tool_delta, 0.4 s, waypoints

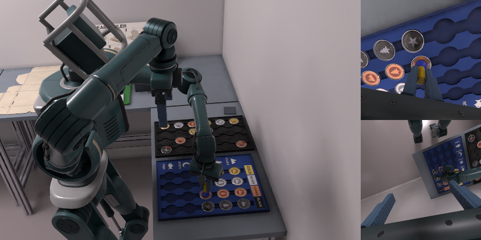R -57 541 760, 0 100 0, 8 0 100, 110. L 59 1007 903, 1 100 1, -90 0 43, 15. Base. Camera 1059, -2 61 79, 100 4 0

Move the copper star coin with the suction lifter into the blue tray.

R500500500 L496502503508513499486
